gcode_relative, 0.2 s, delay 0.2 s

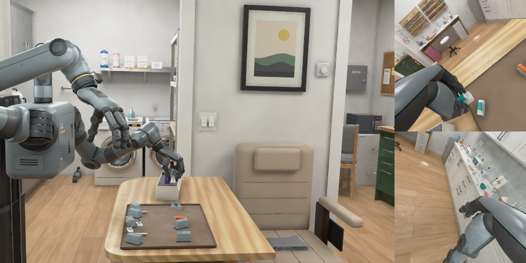R 349 -453 1261, 0 1 -100, 83 -55 0, 96, tips 17 -13 122, 29 106 123, 6 107 125, -18 107 121. L 515 231 999, 3 -2 -100, -100 1 -3, 12, tips 17 -30 124, 25 -60 124, 6 -58 124, -13 -40 59. Base. Camera 520 -1507 1424, 5 99 -13, 100 -5 3

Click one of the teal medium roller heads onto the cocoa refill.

T2 G91 G1 X-5.4 Y52.2 Z12.7 A-0.2 B0.0 C-0.8 S0.0
T2 M100 (ring) -0.1 -1.0 -1.4
